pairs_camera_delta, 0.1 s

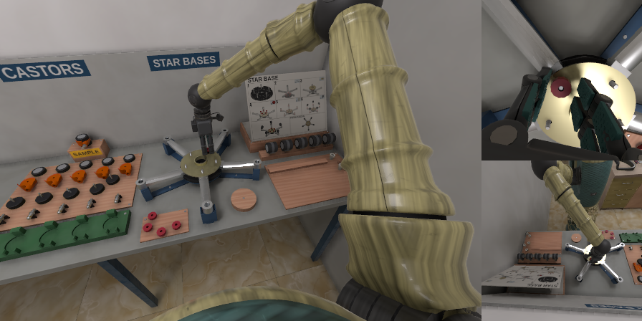R -146 -59 852, 0 75 66, 25 64 -73, 40. Base. Head -24 42. Camera 624, 0 -75 -66

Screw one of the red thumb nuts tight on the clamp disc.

position x=+0 y=+0 z=+1 rotation rx=+0.0 ry=-19.9 rz=-17.6 | base forward=+0 left=+0 turn_left=+0.0 | head pan=+0.1 tilt=+0.0
